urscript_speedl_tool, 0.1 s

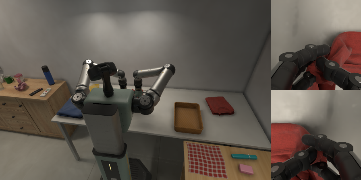R -29 987 1166, -2 100 -9, -9 -9 -99, 0, tips 0 -6 141, 23 -11 141, 0 9 150, -23 -11 141. L -167 982 1183, -1 100 -8, 12 8 99, 0, tips 0 9 141, 23 11 141, 0 -8 149, -23 9 141. Base. Camera 1108, -4 58 81, 100 7 0

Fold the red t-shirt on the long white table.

speedl(in_tool([-0.001, -0.116, -0.114, -0.12, 0.00, 0.00]), a=5) # right
rq_move(255) # right
set_thumb([0.000, 0.000, 0.000]) # right
set_index([0.000, 0.000, 0.000]) # right
set_middle([0.000, 0.000, 0.000]) # right
set_ring([0.000, 0.000, 0.000]) # right
speedl(in_tool([0.001, 0.107, -0.118, 0.09, 0.01, 0.00]), a=5) # left
rq_move(255) # left
set_thumb([0.000, 0.000, 0.000]) # left
set_index([0.000, 0.000, 0.000]) # left
set_middle([0.000, 0.000, 0.000]) # left
set_ring([0.000, 0.000, 0.000]) # left
set_base([0.000, 0.000, 0.00])
